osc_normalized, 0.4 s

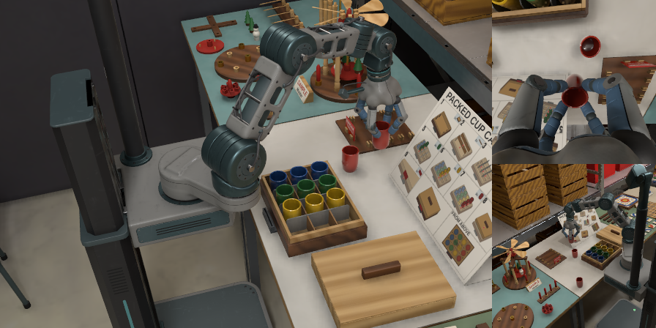R 603 38 163, 11 -3 -99, 74 67 6, 40, tips 0 -29 157, 32 0 157, 0 31 157, -29 0 157. Base. Camera -5 -1197 1142, 14 77 -63, 97 -24 -7

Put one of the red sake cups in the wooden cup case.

[-0.450, -0.357, 0.000, -0.027, 0.011, 0.046, 0.68, 0.000, 0.000, 0.000, 0.000, 0.000, 0.000, 0.000, 0.000, 0.000, 0.000, 0.000, 0.000, 0.000, 0.000, 0.000]
